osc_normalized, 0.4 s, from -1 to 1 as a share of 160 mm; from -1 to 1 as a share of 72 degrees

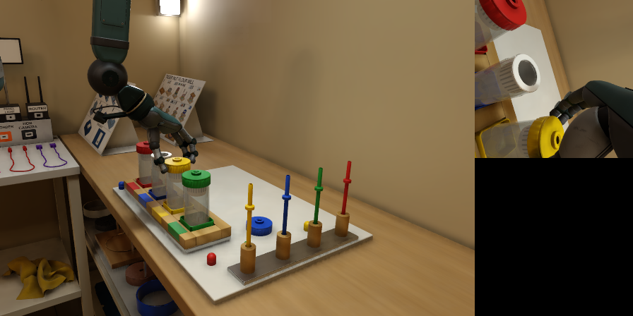R 464 -55 155, 15 -37 -92, 94 35 1, 65, tips 15 7 125, 21 87 126, 4 87 126. Base. Camera 137 -797 418, 53 80 -30, 84 -55 2

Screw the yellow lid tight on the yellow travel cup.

[-0.008, 0.004, 0.000, -0.160, -0.080, 0.148, -0.35, 0.000, 0.000, 0.000, 0.000, 0.000, 0.000, 0.000, 0.000, 0.000, 0.000, 0.000, 0.000]
